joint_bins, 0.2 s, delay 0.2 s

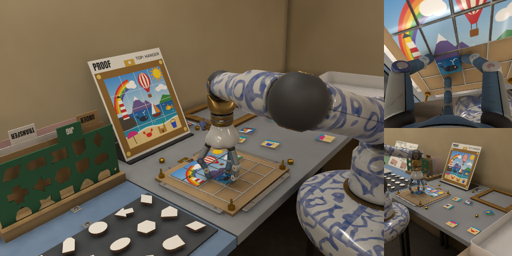R joints -89 68 -90 120 71 79 99, 399 185 852, 0 0 -100, -62 -78 0, 61, tips 0 -39 147, 33 19 147, -33 19 147. Torso joints 465. Base. Camera -178 769 1321, 71 -59 -37, -66 -75 -6

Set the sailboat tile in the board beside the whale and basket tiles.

153 118 131 122 118 123 73 113 128 132 128 128 128 128 128 128 128 127 128 128 128
